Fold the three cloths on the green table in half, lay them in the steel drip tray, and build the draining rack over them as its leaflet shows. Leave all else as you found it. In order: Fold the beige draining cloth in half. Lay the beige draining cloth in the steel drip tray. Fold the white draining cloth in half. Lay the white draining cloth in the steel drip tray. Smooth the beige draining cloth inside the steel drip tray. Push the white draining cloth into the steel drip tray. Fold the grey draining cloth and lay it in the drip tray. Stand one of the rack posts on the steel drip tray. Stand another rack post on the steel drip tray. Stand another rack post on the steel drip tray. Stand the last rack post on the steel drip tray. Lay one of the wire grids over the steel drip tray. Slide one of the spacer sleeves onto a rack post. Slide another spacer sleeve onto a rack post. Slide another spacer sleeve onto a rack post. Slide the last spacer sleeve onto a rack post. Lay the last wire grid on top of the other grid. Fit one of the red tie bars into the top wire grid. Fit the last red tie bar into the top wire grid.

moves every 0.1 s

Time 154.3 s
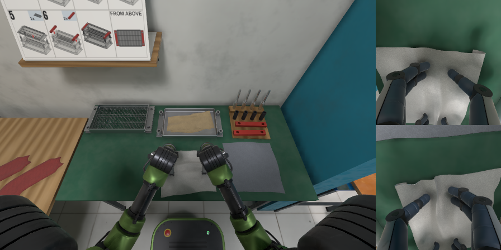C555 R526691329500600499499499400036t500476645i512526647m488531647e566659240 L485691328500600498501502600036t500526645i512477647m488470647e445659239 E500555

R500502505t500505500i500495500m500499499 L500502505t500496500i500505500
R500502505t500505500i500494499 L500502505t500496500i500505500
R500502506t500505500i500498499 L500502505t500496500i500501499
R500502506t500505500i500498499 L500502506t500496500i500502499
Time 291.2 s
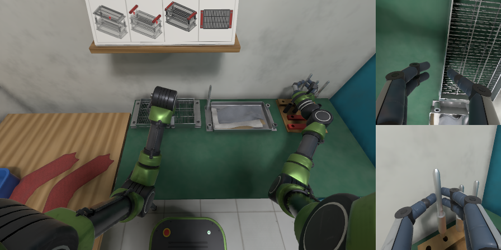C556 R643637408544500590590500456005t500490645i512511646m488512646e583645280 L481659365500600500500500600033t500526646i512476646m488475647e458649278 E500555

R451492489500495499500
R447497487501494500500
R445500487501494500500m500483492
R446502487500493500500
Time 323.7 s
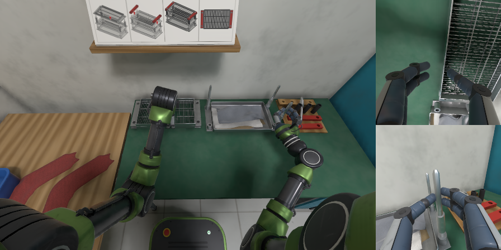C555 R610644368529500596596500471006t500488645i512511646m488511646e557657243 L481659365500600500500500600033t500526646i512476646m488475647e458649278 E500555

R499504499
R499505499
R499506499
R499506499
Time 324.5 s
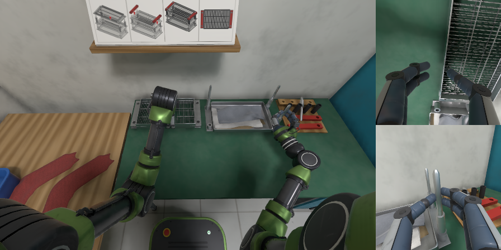C555 R611648368529500596596500471006t500488645i512511646m488511646e557657243 L481659365500600500500500600033t500526646i512476646m488475647e458649278 E500555

R499502499
R499502499
hold
R499501499
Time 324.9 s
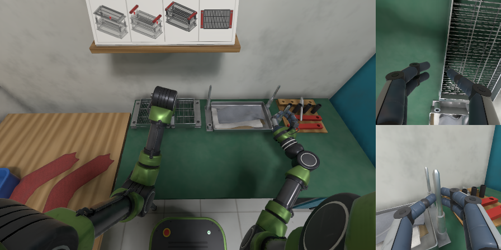C555 R610649368529500596596500471006t500488645i512511646m488511646e557657243 L481659365500600500500500600033t500526646i512476646m488475647e458649278 E500555

R499501499
R499501499
R499501499
R499502499
R500499499
hold
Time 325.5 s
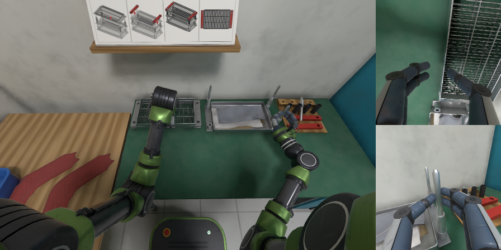C555 R610649368529500596596500471006t500488645i512511646m488512646e557657243 L481659366500600500500500600033t500526646i512476646m488475647e458649279 E500555

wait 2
R499499499
hold
Rt500511495m500490496
Rt500505498i500495498m500495499
Rt500499500i500501500m500501500
R499498499t500498500i500502500m500502500
Rt500497500i500503500m500503500
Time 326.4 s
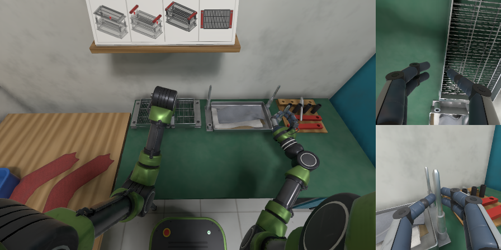C555 R610649368529500596596500471010t500486645i512513646m488513647e557657243 L481659365500600500500500600033t500526646i512476646m488475647e458649278 E500555

Rt500497500i500504500m500504500
R499498498t500491500i500509500m500509500
Rt500491500i500509500m500509500
hold
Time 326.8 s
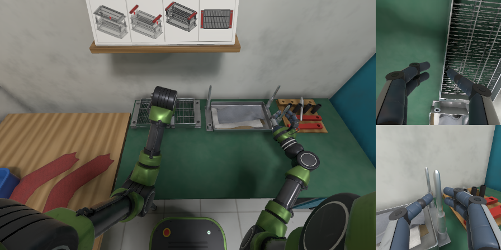C555 R610649368529500596596500471024t500479645i512520646m488520647e556657243 L481659365500600500500500600033t500526646i512476646m488475647e458649278 E500555

hold
hold
hold
R498498495
R497497490
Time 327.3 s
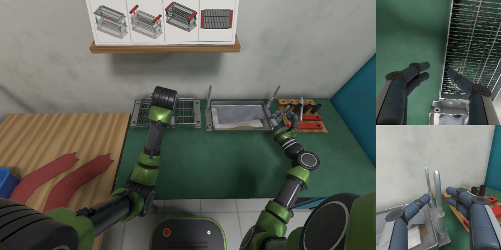C555 R610649368529500596596500471031t500476645i512523646m488523647e556657242 L481659365500600500500500600033t500526646i512476646m488475647e458649278 E500555

R495497485
R494496483
R493497481
R493496480500500499500
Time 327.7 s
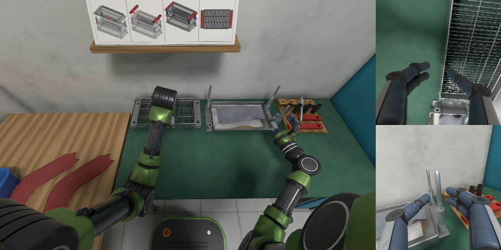C555 R609648363529500596596500471031t500476645i512523646m488523647e553657239 L481659365500600500500500600033t500526646i512476646m488475647e458649278 E500555

R496496482499500495500
R501495485498499491500
R509495489498499487500
R517494492497499484500
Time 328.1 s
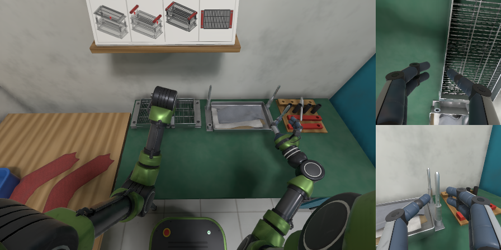C555 R609646358529499596595491471031t500476645i512523646m488523647e551657237 L481659366500600500500500600033t500526646i512476646m488475647e458649279 E500555

R524493495497498482500
R529492498496498480500
R533492500495497478500
R534491502495497476500
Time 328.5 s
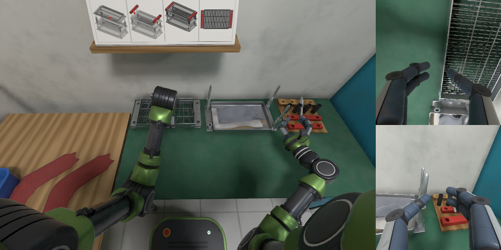C555 R618644357526497597592469475031t500476645i512523646m488523647e556657242 L481659366500600500500500600033t500526646i512476646m488475647e458649279 E500555

R533490503494496475500
R530490505494495474500
R528489507493494473500
R527489509493493472500
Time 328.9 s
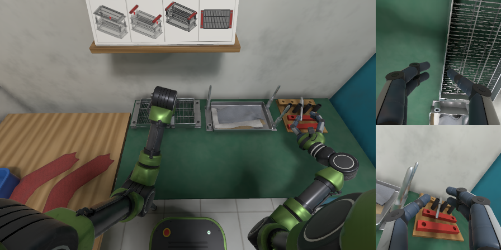C555 R628641359519496598579441482031t500476645i512523646m488523647e566656250 L481659365500600500500500600033t500526646i512476646m488475647e458649278 E500555

R527488512492492471500
R527487515491491470500
R527486517490490469500
R526486518490490469500
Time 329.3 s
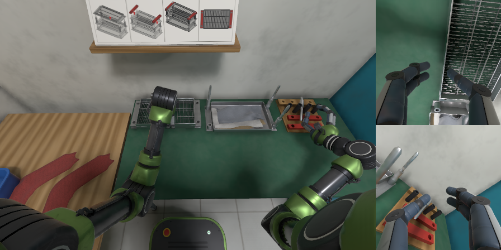C555 R637638364508501600554416497031t500476645i512523646m488523647e578653259 L481659365500600500500500600033t500526646i512476646m488475647e458649278 E500555

R524487519490489469500
R523488520489488470500
R520489520487487470500
R518490520486486470500
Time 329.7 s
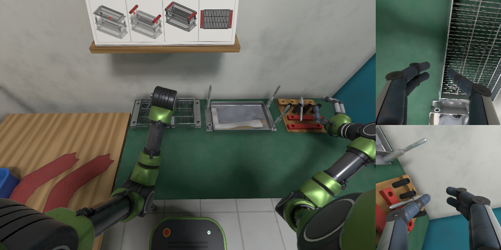C555 R645634370496513599521403513031t500476645i512523646m488523647e590647269 L481659365500600500500500600033t500526646i512476646m488475647e458649278 E500555

R515493519486485470500
R513495519485485471500
R510497520484485472500
R509498521484485473500
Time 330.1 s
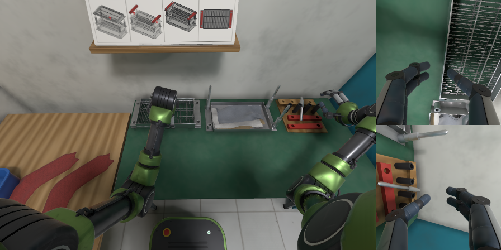C555 R650633377486532594483406530031t500476645i512523646m488524647e598639279 L481659365500600500500500600033t500526646i512476646m488475647e458649278 E500555

R507500523483484473500
R506501524482484474500
R505502525481485475500
R504502525481486477500
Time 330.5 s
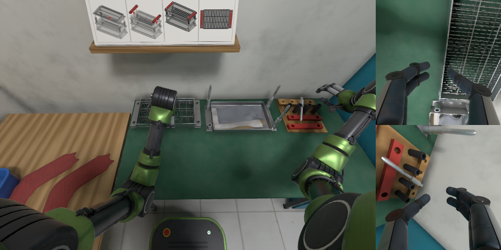C555 R653635385483555582450424541031t500476645i512523646m488524647e601630291 L481659365500600500500500600033t500526646i512476646m488475647e458649278 E500555

R503503524481486478500
R502504523481486479500
R501504521481487480500
R501505519481488481500
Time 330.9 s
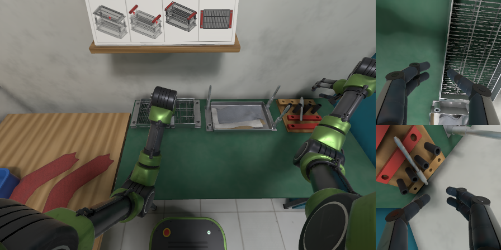C556 R654637392486573567429446544031t500476645i512523646m488524647e601621302 L481659365500600500500500600033t500526646i512476646m488475647e458649278 E500555

R500505517481489482500
R500505514482490484500
R500505512482491485500
R500506510483492486500
